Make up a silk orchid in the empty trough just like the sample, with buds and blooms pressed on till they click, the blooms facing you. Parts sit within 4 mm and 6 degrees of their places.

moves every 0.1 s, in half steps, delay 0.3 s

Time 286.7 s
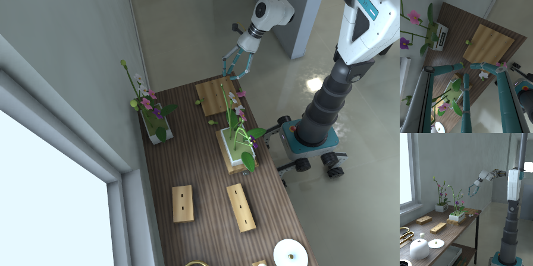C561 R509714434453587486585549520023t500482700i516509700m484509700e535660533

R497522533e549586519
R499528536e564614509
R502534540502504500500e574622508
R502536544e574602510
R502536544502506502500e571578514
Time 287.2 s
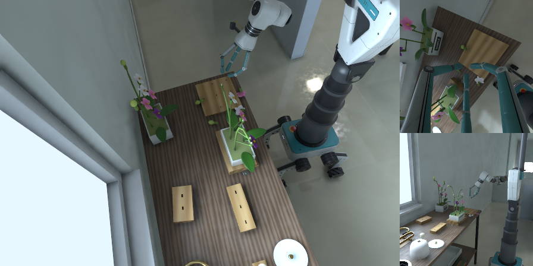C561 R508719442454588487586548519023t500482700i516509700m484509700e546685537

R507544548505506503500e584590508
R514554553505508503500e601600502
R518562558507508505500e610590509
R524568569507512507500e626580517
R526574583509514509500e636560533
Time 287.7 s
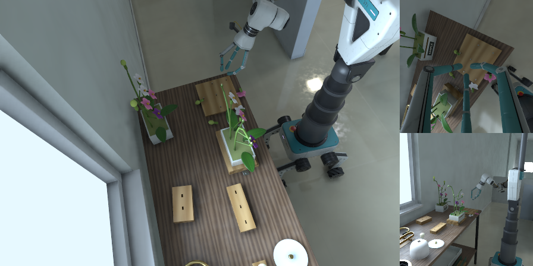C561 R508727450454588489586548517023t500482700i516509700m484509700e558701538

R530576601510518511500e646540548
R529568617512520514500e643508569
R528558627513522518500e633476586
R525550634513524520500e621446596
R524544638513524520500e608426596
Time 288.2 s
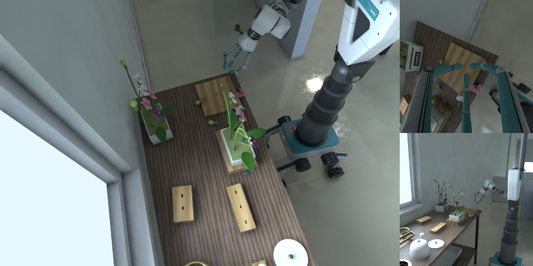C561 R512741467450586497586550512023t500482700i516509700m484509700e584718542

R522542640513524520500e600414591
R521538632513522520500e588412576
R519534619511520519500e573420560
R516526597510516517500
R512520571508512513500
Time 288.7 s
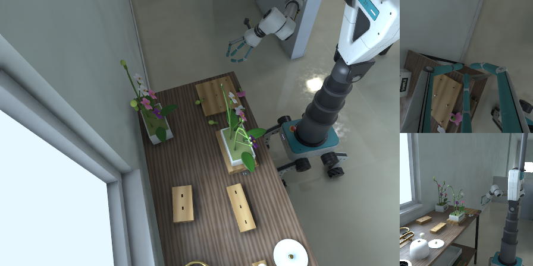C561 R516752497439578514579561502023t500482700i516509700m484509700e610708561

R508512545
R505506522503504504500
hold
hold
hold
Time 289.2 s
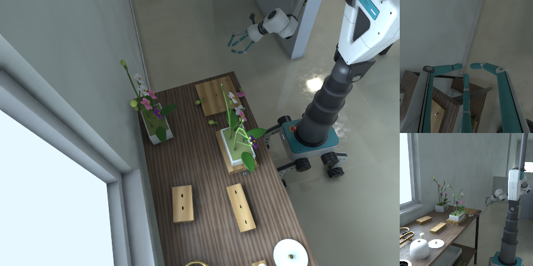C561 R518758517433570525572569498023t500482700i516509700m484509700e621696570

hold
B500504500
B499510500
B498518500
B498526500
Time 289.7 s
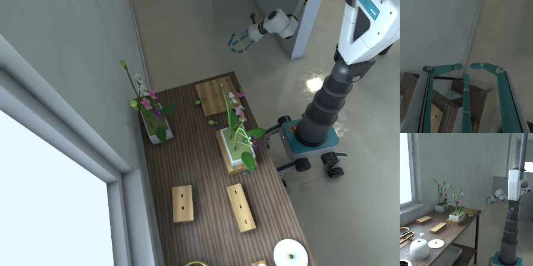C561 R518758519433570526572570498023t500482700i516509700m484509700e621695570

R503494492 B498534500
B497541500
B497546500
B496551500
B496556501
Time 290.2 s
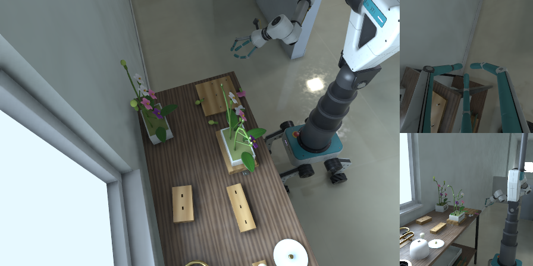C561 R522758506433570526572569498023t500482700i516509700m484509700e624696559

B495560501
B495564500
B495567500
B495569500
B495570500
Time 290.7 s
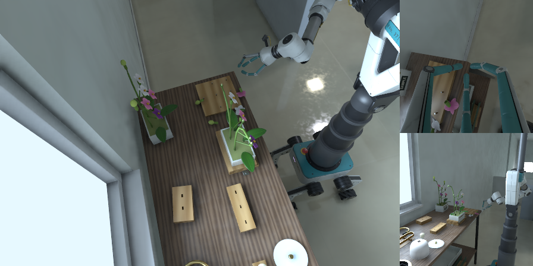C561 R531758473433570526572569498023t500482700i516509700m484509700e634696524

B495571500
B495570500
B494569500
B495567501
B495564501
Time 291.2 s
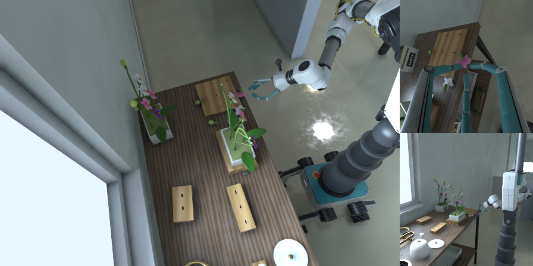C561 R540758439433570526572570498023t500482700i516509700m484509700e642696494

B495560500
B496556500
B497551500
B497545500
B497539500
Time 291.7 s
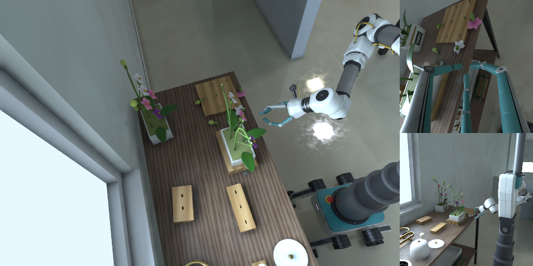C561 R549758405433570526572570498023t500482700i516509700m484509700e651695459

B497533500
B498526500
B498518500
B499510500
hold
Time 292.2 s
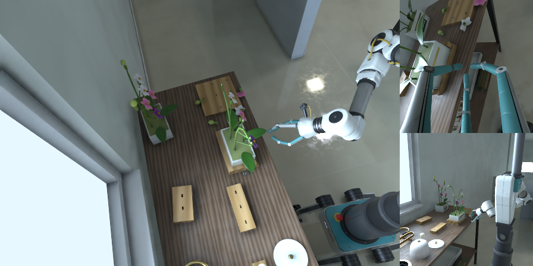C561 R555758383433570526572570498023t500482700i516509700m484509700e657695436

hold
hold
hold
hold
R478498531503508510500 B500500500
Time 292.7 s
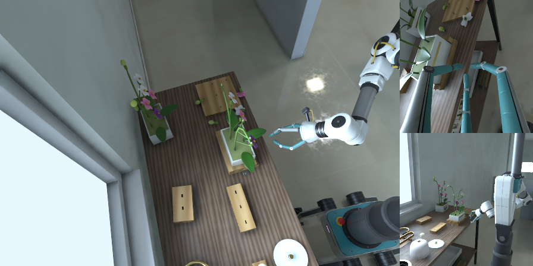C561 R556758380433570526572569498023t500482700i516509700m484509700e659694432

R451500570507516519500
R434502602510522527500
R427502611510524531500
R429500609510524531500
R433500600510522529500
